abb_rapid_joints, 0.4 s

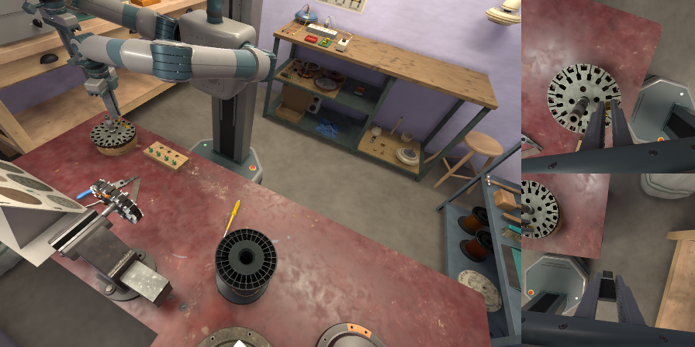R joints 115 74 -84 124 -67 110 -126, 416 -410 229, 0 -1 -100, 0 -100 1, 25. L joints 108 -7 -100 90 -71 79 29, 485 -180 108, -1 1 -100, -90 -43 0, 11. Torso joints 542. Base. Camera 961 637 747, -62 -22 -75, -46 88 13
T_ROB_R: MoveAbsJ [114.6,73.7,-84.3,123.8,-67.3,110.2,-125.8], vmax, fine, tool0;
T_ROB_R: g_MoveTo 25.2;
T_ROB_L: MoveAbsJ [108.4,-7.1,-99.8,89.6,-71.0,78.8,28.8], vmax, fine, tool0;
T_ROB_L: g_MoveTo 10.7;
Set_torso [542.4];
Set_base [0.0,0.0,0.0];

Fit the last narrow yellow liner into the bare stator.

T_ROB_R: g_MoveTo 15.8;
T_ROB_L: MoveAbsJ [107.5,-7.8,-100.6,89.5,-72.5,77.3,30.5], vmax, fine, tool0;
T_ROB_L: g_MoveTo 8.7;
Set_base [0.0,0.1,0.0];
